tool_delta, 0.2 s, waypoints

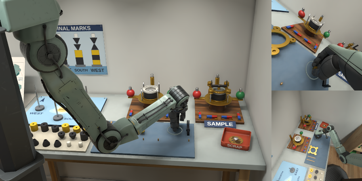R 137 841 1237, 0 100 0, 15 0 99, 6, tips 20 40 149, 31 65 151, 8 66 150, -13 49 80. Base. Camera 878, -3 46 89, 100 6 0

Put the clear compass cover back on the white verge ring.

R500500500500500500494t501511497i499498498m500495498r500500496 B500500500
